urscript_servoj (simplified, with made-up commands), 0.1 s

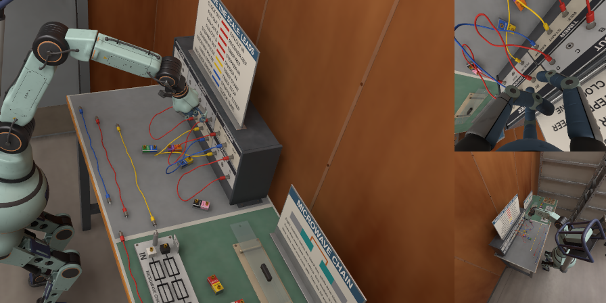R joints 20 8 87 21 51 -43, 553 -130 254, 48 7 -88, 85 23 48, 31, tips 0 28 103, 18 10 146, -18 10 147. Torso joints 218. Base. Camera -18 -1400 1418, 36 64 -68, 92 -36 16
servoj([0.3434, 0.1392, 1.5269, 0.3630, 0.8818, -0.7511])
rq_move(200)
set_thumb([0.000, 0.028, 0.103])
set_index([0.018, 0.010, 0.146])
set_middle([-0.018, 0.010, 0.147])
set_torso([0.218])
set_base([0.000, 0.000, 0.0000])

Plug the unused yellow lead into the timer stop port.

servoj([0.3152, 0.0604, 1.6184, 0.4058, 0.9002, -0.9074])
rq_move(201)
set_thumb([0.000, 0.028, 0.102])
set_index([0.018, 0.010, 0.147])
set_base([0.000, 0.000, 0.0003])
